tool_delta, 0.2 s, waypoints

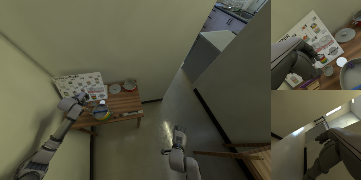R 303 730 73, 45 88 17, 18 -27 95, 96, tips 15 -12 123, 26 105 124, 5 106 125, -16 106 122, -40 102 103. L -404 688 332, 1 100 8, 12 8 -99, 22, tips 15 -29 124, 22 -66 126, 5 -65 125, -11 -40 66, -27 -37 59. Base. Head 12 58. Camera 886, 0 84 54, 100 0 0

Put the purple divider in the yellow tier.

R500500500500500500500t500500500 L446483519500500499501t500500500i500500500m500500499r500500500l500500500 B500500500
